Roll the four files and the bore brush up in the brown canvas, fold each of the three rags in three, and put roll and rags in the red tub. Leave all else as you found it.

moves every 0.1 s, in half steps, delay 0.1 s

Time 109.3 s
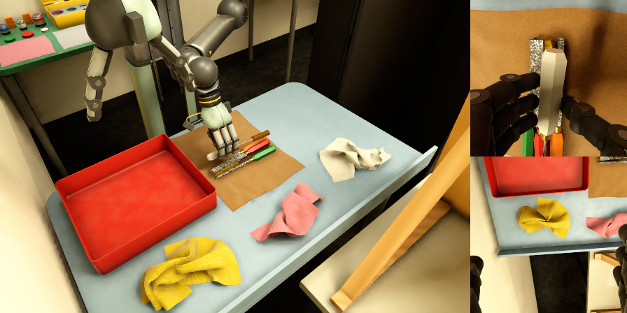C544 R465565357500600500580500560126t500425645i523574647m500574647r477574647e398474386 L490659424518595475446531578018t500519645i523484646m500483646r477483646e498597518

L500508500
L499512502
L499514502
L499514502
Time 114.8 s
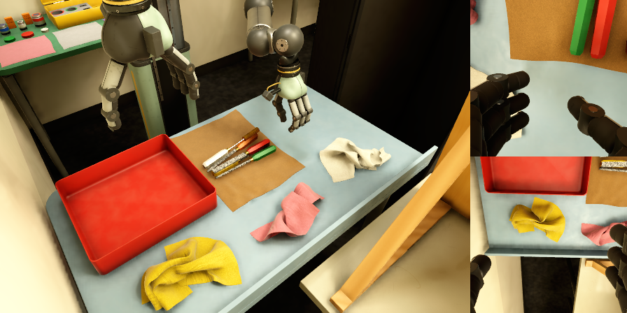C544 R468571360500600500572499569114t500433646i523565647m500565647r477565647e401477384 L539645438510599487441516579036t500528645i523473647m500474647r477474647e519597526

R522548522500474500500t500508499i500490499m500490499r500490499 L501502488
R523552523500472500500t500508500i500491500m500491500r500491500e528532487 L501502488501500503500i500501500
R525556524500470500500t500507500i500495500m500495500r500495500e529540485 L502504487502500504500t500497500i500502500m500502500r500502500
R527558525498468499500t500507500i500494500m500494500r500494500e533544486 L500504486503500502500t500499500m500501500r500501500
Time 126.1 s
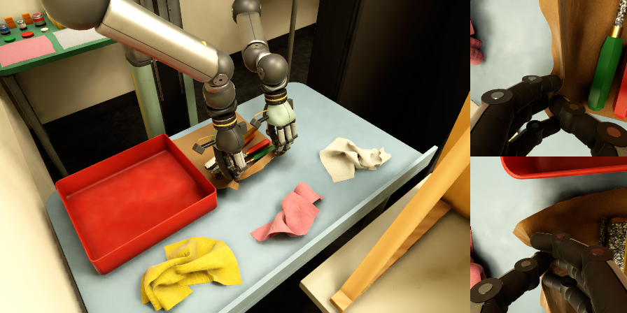C544 R499657400516597479442526577000t500493644i523493642m500510649r477500645e438539387 L532658425516596479442527577000t500510645i523502645m500494648r477507642e509598525

R473480530475500483500t500518490 L477480535478500483500
R473484530478502483500e493508500 L480486534478500483500
R475492527481502485500e496512502 L481494533481500485500
R479498524482500488500e488526507 L481500528483500486500
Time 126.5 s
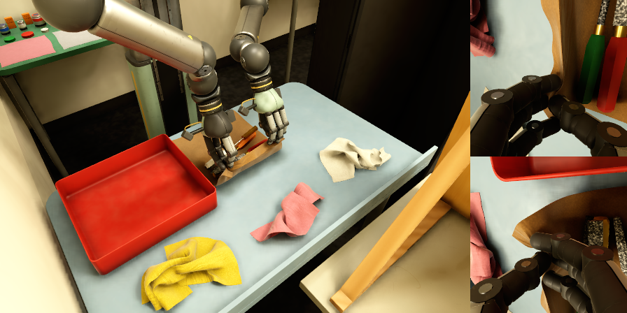C544 R494653406527589464446545572000t500493644i523493642m500510649r477500645e435540386 L527654432527589464447546571000t500510645i523502645m500493648r477507642e516598539

R477502523482500488500e480534508 L482504527484500487500
R476504525484500487500e489528509 L481504528484500487500
R476506525484502487500e508520510 L482506531486500488500
R477506523485502490500 L483506529486500488500
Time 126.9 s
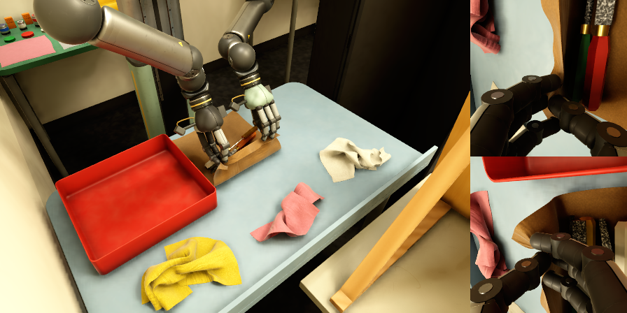C544 R490654411534582454451557565000t500493644i523493642m500510649r477500645e432546388 L523655437535581453451558565000t500510645i523502645m500493648r477507642e521596546

R480506523487500491500 L485508526488500490500
R480506523487500491500 L484510528489500491500
R480506523487500491500 L484510528489500491500
R477510523489500491500 L484510528489500491500
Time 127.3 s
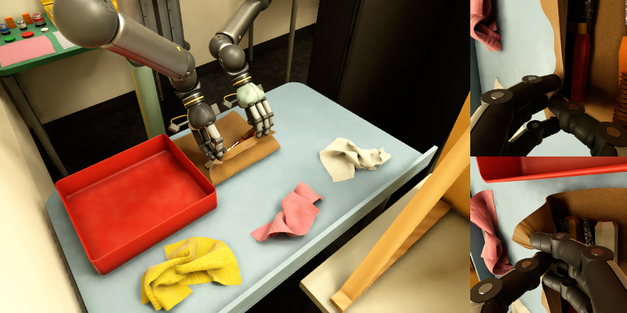C544 R486656416540575447455566559000t500494644i523493642m500510649r477500645e437549391 L520656442540575446455567560000t500509645i523502645m500493648r477508642e520595551

R477512523489500491500m500482492 L483512529489500491500
R479512524490502493500 L483514529490500493500
R479512524490502493500 L484514528490500493500
R480512520492500494500 L486512524493500493500
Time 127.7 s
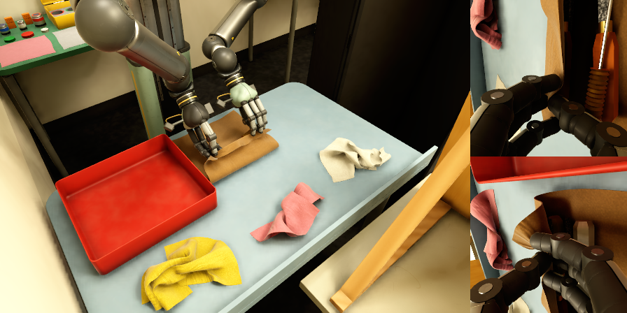C544 R483658422544568441459573555000t500494644i523493642m500510649r477500645e443554396 L516659447543568441459573554000t500509645i523502645m500493648r477508642e517595555

R486508514493500496500 L490510519496498495500
R490504508 L493506514498498496500
R492502504
L501500506498500499500
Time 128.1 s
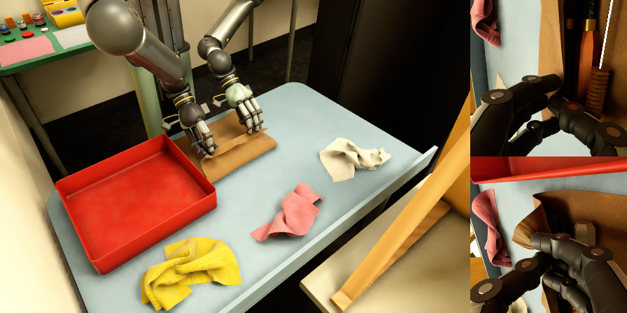C544 R480660425545565439461576552000t500494644i523493642m500510649r477500645e445558400 L513661450546565439461576552000t500509645i523502645m500493648r477508642e515595557

hold
R498498499 L502500504
hold
hold
R494498501 L498498506503500499500
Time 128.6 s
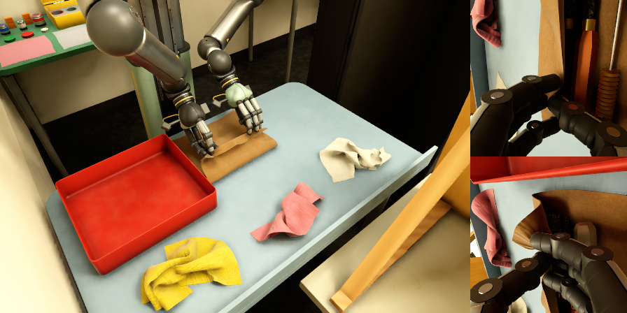C544 R480660425545565439461576552000t500494644i523493642m500510649r477500645e445558400 L513661450546564438461577551000t500509645i523502645m500493648r477508642e515595558

R491498506502500501500 L495500511504500501500
R488500511505500503500 L491500518505500503500
R485500516507502504500 L487500523507500504500
R482500519508502506500 L485502526508500506500
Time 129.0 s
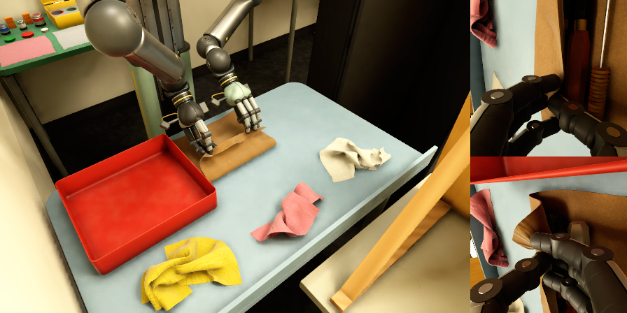C544 R479660426545567440460575553000t500494644i523493642m500510649r477500645e444558400 L512661452545566440460575553000t500509645i523502645m500493648r477508642e514594558

R480500520510500507500 L484502528510500507500
R482500519510500507500 L484502528510500507500
R483500518507500507500 L485502526510500507500
R483502518507500507500 L485504526510500507500e501498506
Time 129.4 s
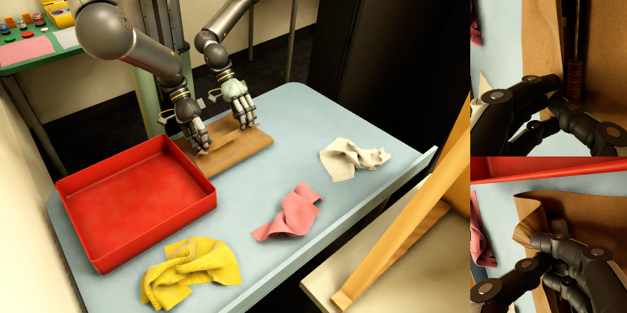C544 R476661431541573445456569558000t500494644i523493642m500510649r477500645e440559398 L508661457541572444457569557000t500509645i523502645m500493648r477508642e513594561

R483504518510500507500 L486504524510500507500e502498504
R482506517510502507500 L486506524510500507500e498498506
R482506517510502507500 L486508524511500505500e496498507
R483508518508500506500 L486508524511500505500e497498505
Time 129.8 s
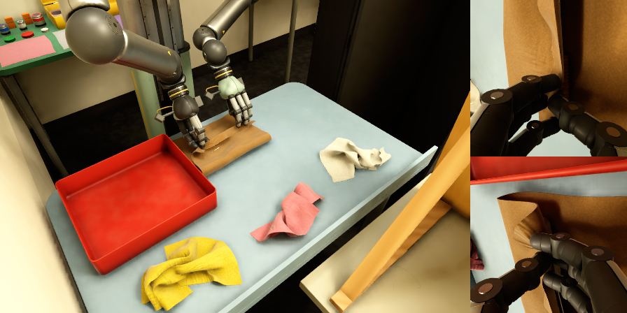C544 R473662435537578450453562562000t500494644i523493642m500510649r477500645e435561397 L505663462537578449453563562000t500509645i523501645m500493648r477508642e513593563

R486506514507500507500 L487508523508500506500
R489504509506500506500 L492506519507500504500
R491504506 L496504514
hold
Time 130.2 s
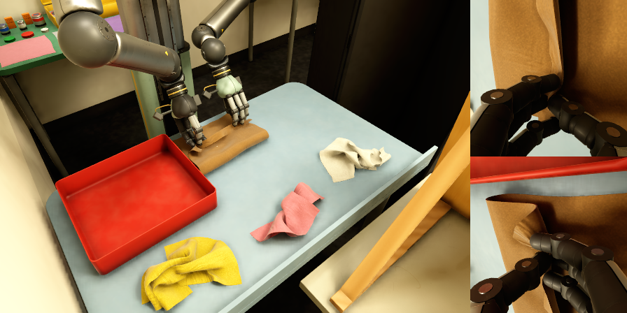C544 R470664439534583455450556566000t500494644i523493642m500510649r477500645e432562397 L502664466534582454451557566000t500509645i523501645m500493648r477508642e512593564

R496500499500502500500 L501500506502500501500
R497498498
hold
R498498496500500500500
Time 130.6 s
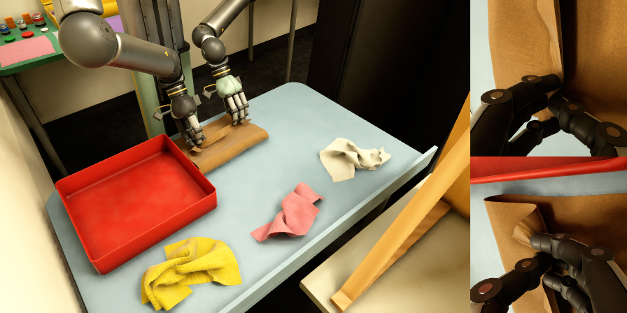C544 R470664439533583455450556566000t500494644i523493642m500510649r477500645e431563397 L502664466533583455450556566000t500509645i523501645m500493648r477508642e512593565

R498502496502500501500 L502504504503500499500
R497506498 L502508504
R498508496503502502500 L502510504503500502500
R498510496505502503500 L501512506505500503500
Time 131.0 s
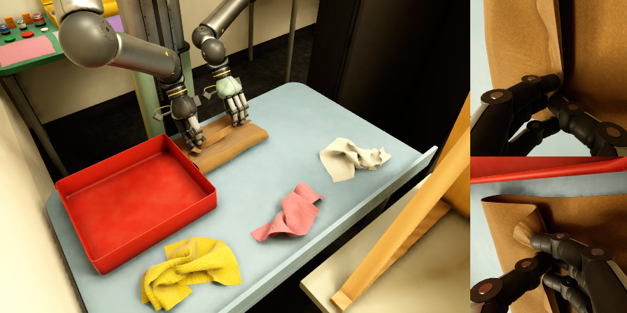C544 R470665439533584456449555567000t500494644i523493642m500510649r477500645e432562397 L501665466533583455450555567000t500509645i523501645m500493648r477508642e512593564

R498510496 L502512504505500503500
R498508496502500504500e504498501 L502510504506500502500
R500506493e502496497 L504508501
R502504489502500501500e499494494 L507506497502500501500
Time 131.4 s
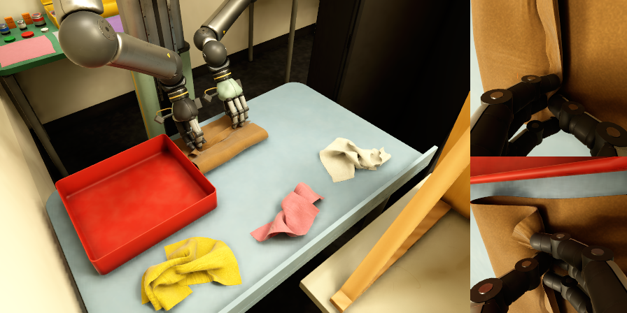C544 R470667439531586459448551568000t500494644i523493642m500510649r477500645e432562397 L501668466531586459449552568000t500509645i523501645m500493648r477508642e512593564

R504502486502502501500e497494493 L513504492502500501500
R505500484 L515504488
R508500481 L516504487502500501500
R509500482 L517502485
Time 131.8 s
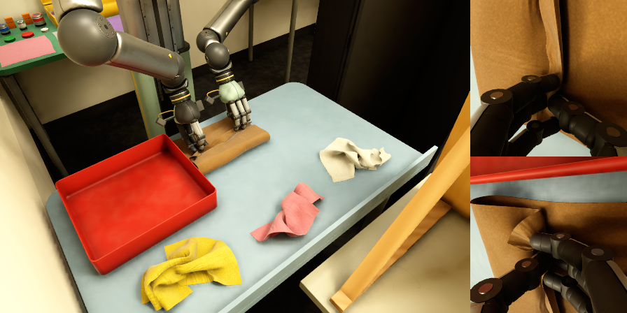C544 R471668437530587460448550569000t500494644i523493642m500510649r477501645e432561397 L503668464530586459448551569000t500509645i523501645m500493648r477508642e513593562

R509500482 L517500485503500499500
R509500479500500500500 L515500484
R511498476 L517500482
R513498477 L519500482
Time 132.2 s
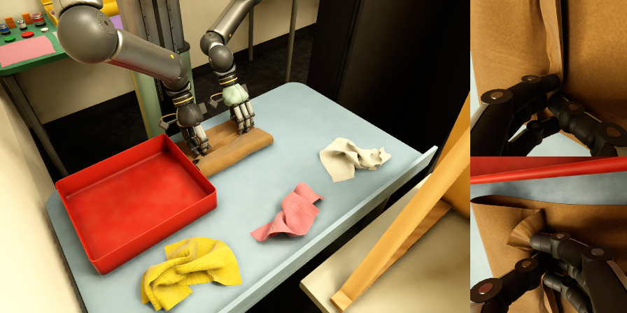C544 R474668433530587460448550569000t500494644i523493642m500510649r477501645e433559395 L506669460530587460448550569000t500509645i523501645m500493648r477508642e514594560

R513498477 L519500482
R514498476 L520500480
R514498476 L519500482
R512500479 L517500482
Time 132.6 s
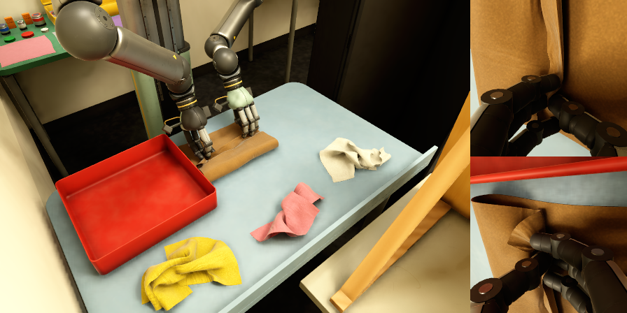C544 R477668429530587460448550569000t500494644i523493642m500510649r477501645e434557394 L509669456530587460448550569000t500509645i523501645m500493648r477508642e515595557

R509500479 L515500484e512500489
R507498483 L513500487
R506498487 L512500493
R504498491 L508500496
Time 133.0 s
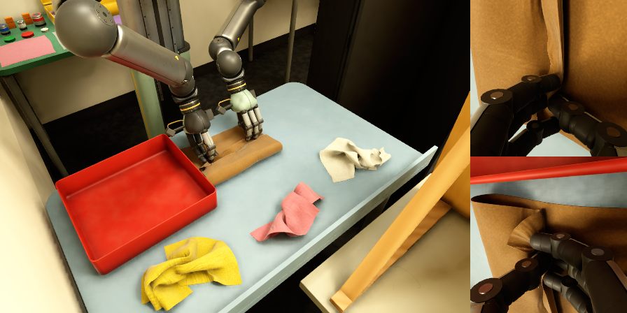C544 R480668425530587460448550569000t500494644i523493642m500510649r477500645e435555393 L512669451530587460448550569000t500509645i523501645m500493648r477508642e516595554

hold
hold
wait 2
Rt500516492i500501501m500484493r500494497 Lt500482490i500507496m500515493r500498500
R497498498t500509496i500506503m500489495r500499499 L502498504t500488495i500501499m500510496r500493503
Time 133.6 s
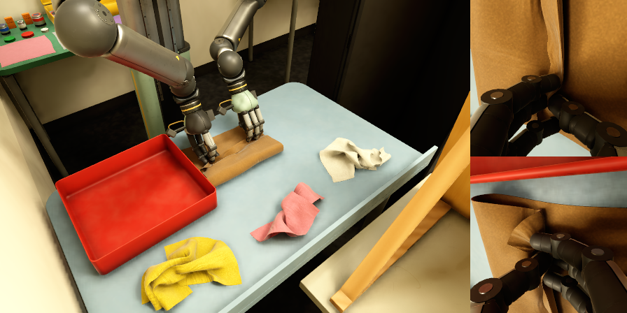C544 R480668425530587460448550569000t500494644i523493642m500510649r477500645e435555393 L513669451530587460448550569000t500509645i523501645m500493648r477508642e516595554

R496498499t500497500i500515504m500498497r500508501 L501498506t500499499i500491501m500500498r500485505
R494496501t500497501i500513504m500497497r500506501 L498498506t500499500i500492501r500487504
R492496504t500493502i500512503m500500498r500509502 L497496508t500504500i500489501m500497498r500488503
R493494507i500506501m500499498r500505501 L494494508t500502500i500494500m500500498r500495501
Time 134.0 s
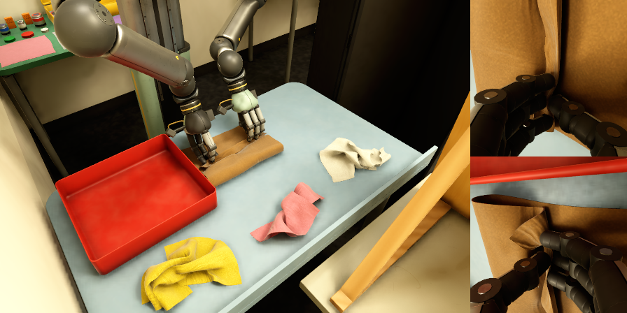C544 R480668425530587460448550569000t500492644i523504645m500510647r477506646e434555393 L513668451530587460448550569000t500509645i523495646m500491647r477496646e516595554

R493492510502500501500t500492501i500506500m500503499r500506500 L492492509t500505500i500495500m500496499r500494500
R492490512503500502500t500498500i500502500m500501500r500501500 L491490511502500501500t500502500i500499500m500498500r500498500
R490486515503500502500t500497500i500505501m500504501r500503500 L488486514504500505500t500505500i500496500m500495501r500495500
R487484516504500505500t500499499i500503500 L489484517504500505500t500502500i500498500m500498500r500497500
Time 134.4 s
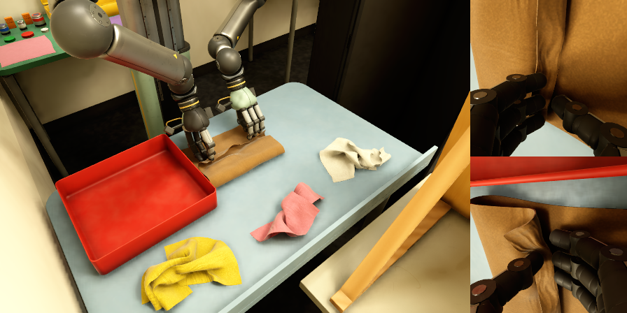C544 R478666427529587461447549570007t500485645i523511646m500511646r477512646e433555393 L512667453530587461448549570006t500513645i523489646m500489646r477489646e516595555

R488484514506500506500t500496500i500506500m500505500r500505500 L491482513505500503500t500505500i500495500m500495500r500494500
R493484510507500504500t500499500i500501500m500501500r500501500 L494482508507500504500t500502500i500498500m500498500r500498500
R499480504507500504500t500496500i500504500m500504500r500504500 L496480502508500506500t500505500i500495500m500495500r500495500
R500478500507502504500t500498500i500501500m500502500r500501500 L500480500508500506500t500502500i500498500m500498500r500498500
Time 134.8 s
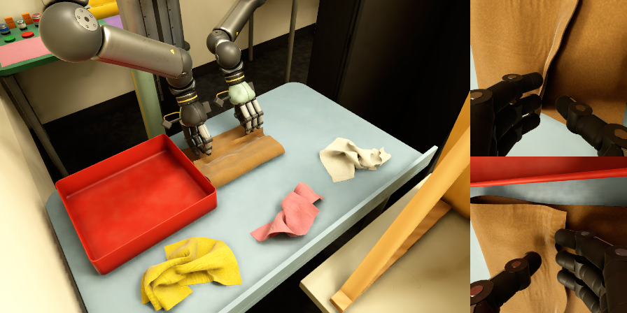C544 R476663429526590465446544572013t500483645i523515646m500515646r477515647e427556392 L510663456526589464446545571014t500516645i523485646m500485646r477485646e517594556

R502478497508502506500t500495500i500505500m500505500r500505500 L503478495508500506500t500505500i500495500m500495500r500495500
R505478496510500507500t500499500i500501500m500501500r500501500 L504476493508500506500t500502500i500498500m500498500r500498500
R506476492509500508500t500496500i500504500m500504500r500504500 L506474492510500507500t500505500i500495500m500495500r500495500
R506476492509500508500t500499500i500501500m500501500r500501500 L507476493510500507500t500502500i500498500m500498500r500498500
